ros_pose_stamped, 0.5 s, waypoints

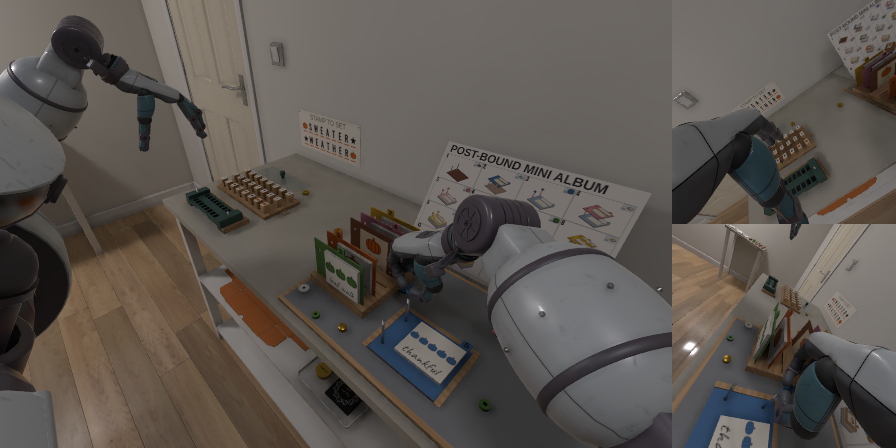R 685 -100 879, 1 4 -100, 21 98 4, 3, tips 24 40 133, 27 71 136, 9 56 78. L 490 527 1083, 0 0 -100, -100 0 0, 119, tips 21 14 152, 30 -130 154, 6 -130 154. Base. Camera 279 -374 1353, 53 65 -55, 76 -65 -3
right_pose: {position: {x: 0.6851, y: -0.0998, z: 0.8786}, orientation: {x: 0.105, y: 0.994, z: 0.019, w: 0.003}}
right_gripper: {position: 0.0031}
right_thumb: {thumb_x: 0.0238, thumb_y: 0.0402, thumb_z: 0.1333}
right_index: {index_x: 0.0269, index_y: 0.0714, index_z: 0.1362}
right_middle: {middle_x: 0.0090, middle_y: 0.0561, middle_z: 0.0784}
left_pose: {position: {x: 0.4903, y: 0.5267, z: 1.0834}, orientation: {x: -0.707, y: 0.707, z: 0.000, w: 0.000}}
left_gripper: {position: 0.1190}
left_thumb: {thumb_x: 0.0214, thumb_y: 0.0135, thumb_z: 0.1519}
left_index: {index_x: 0.0299, index_y: -0.1296, index_z: 0.1536}
left_middle: {middle_x: 0.0058, middle_y: -0.1301, middle_z: 0.1545}
base: {forward: 0.0000, left: 0.0000, turn_left: 0.000}

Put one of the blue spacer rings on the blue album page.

right_pose: {position: {x: 0.6791, y: -0.1012, z: 0.8686}, orientation: {x: 0.105, y: 0.994, z: 0.019, w: 0.003}}
right_gripper: {position: 0.0000}
right_thumb: {thumb_x: 0.0252, thumb_y: 0.0512, thumb_z: 0.1282}
right_index: {index_x: 0.0290, index_y: 0.0604, index_z: 0.1305}
right_middle: {middle_x: 0.0090, middle_y: 0.0562, middle_z: 0.0783}
left_pose: {position: {x: 0.4903, y: 0.5267, z: 1.0832}, orientation: {x: -0.707, y: 0.707, z: 0.000, w: 0.000}}
